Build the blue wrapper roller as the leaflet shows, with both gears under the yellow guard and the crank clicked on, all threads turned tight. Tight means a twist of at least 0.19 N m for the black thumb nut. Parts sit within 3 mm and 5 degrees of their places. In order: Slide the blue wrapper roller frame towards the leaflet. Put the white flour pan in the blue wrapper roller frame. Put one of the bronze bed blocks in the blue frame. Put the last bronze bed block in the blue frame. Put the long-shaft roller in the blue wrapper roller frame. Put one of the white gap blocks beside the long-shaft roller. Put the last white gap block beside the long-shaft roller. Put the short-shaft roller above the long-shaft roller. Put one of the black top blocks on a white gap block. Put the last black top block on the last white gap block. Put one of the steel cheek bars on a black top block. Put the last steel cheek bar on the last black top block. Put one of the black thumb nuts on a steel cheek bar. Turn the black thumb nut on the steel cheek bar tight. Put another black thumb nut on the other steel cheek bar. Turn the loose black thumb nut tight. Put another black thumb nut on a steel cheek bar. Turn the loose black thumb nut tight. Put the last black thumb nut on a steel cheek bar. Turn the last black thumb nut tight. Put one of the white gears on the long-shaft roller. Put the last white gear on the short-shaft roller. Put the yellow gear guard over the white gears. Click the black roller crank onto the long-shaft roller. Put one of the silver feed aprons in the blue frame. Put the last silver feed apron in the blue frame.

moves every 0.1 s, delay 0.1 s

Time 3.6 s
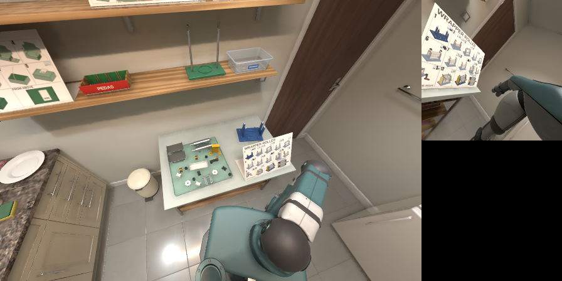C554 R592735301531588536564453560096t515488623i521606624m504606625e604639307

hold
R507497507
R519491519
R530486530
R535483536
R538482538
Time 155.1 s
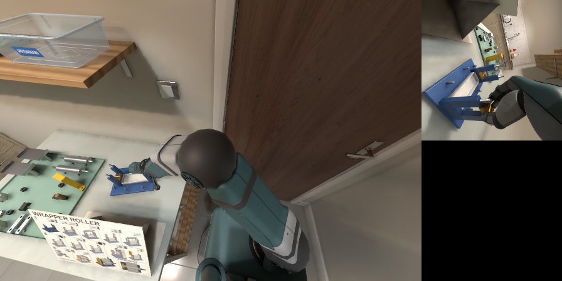C554 R412669325490585551401491496017t515532624i522564625m504566625e495557275

R499514501
R499517500
R499519500
R499519500
R499519500
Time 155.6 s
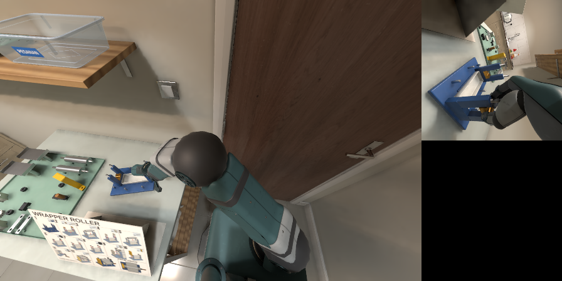C554 R411676326489585551401490495017t515532624i522563625m504566625e492562278

R499517500t500509498i500495499
R499511500
R500504500
R500501500
hold
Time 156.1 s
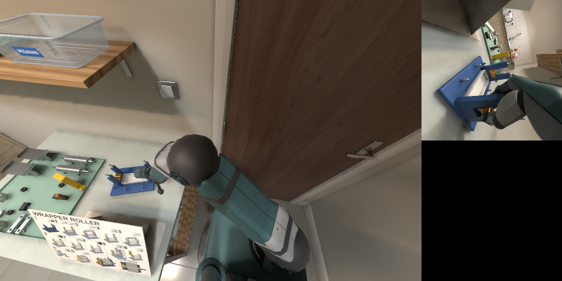C554 R411683326489585552401490495017t515532624i522563625m504565625e488566279

hold
R500501500
R500503500500500499500
R500505500
R500505500
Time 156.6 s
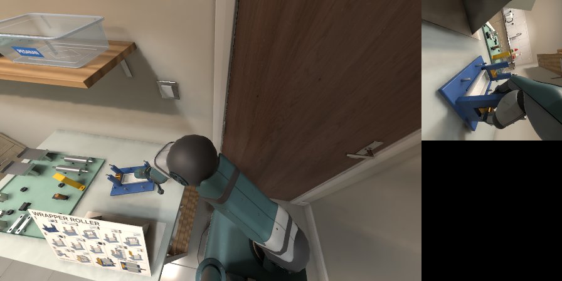C554 R411684326489585551401491495017t515532624i522563625m504566625e488566280

hold
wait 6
Rt500505499i500498500m500498500
Rt499500500i500499500m500499500
Rt500498500i500502500m500502500
Rt500496500i500504500m500504500
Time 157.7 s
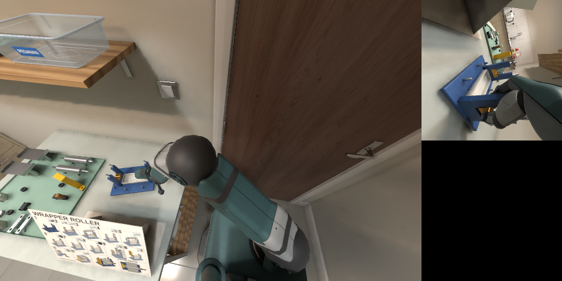C554 R411685326490585551401491495019t515531625i522564626m504566625e488567280

Rt500496500i500505500m500505500
Rt500495500m500501500
Ri499502500
hold
hold
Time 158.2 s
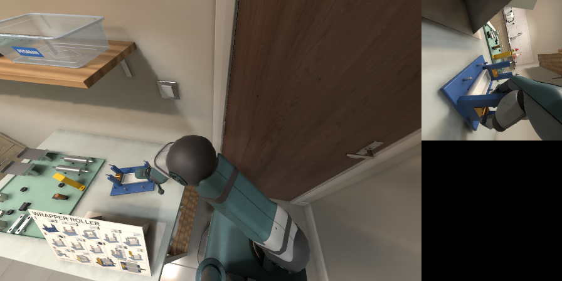C554 R411685326490585552401491495028t515525625i521569626m504569625e488567280

hold
R500484499t500489500i500510500m500511500
R500467499
R499453497499500501500
R497448494
R490450485497500503500
